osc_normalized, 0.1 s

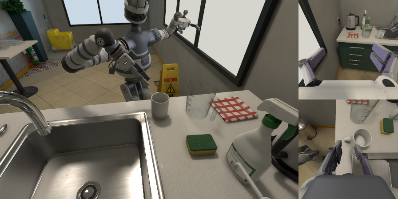R 371 -383 1057, 51 36 -78, 69 -72 12, 38. L 298 244 1151, 78 -58 -24, -60 -80 0, 120. Camera 728 -826 1376, -48 64 -60, 80 59 -1

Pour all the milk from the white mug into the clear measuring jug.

[0.005, 0.038, -0.088, -0.031, -0.091, 0.008, 0.70, 0.000, 0.000, 0.000, 0.000, 0.000, 0.000, -1.00]
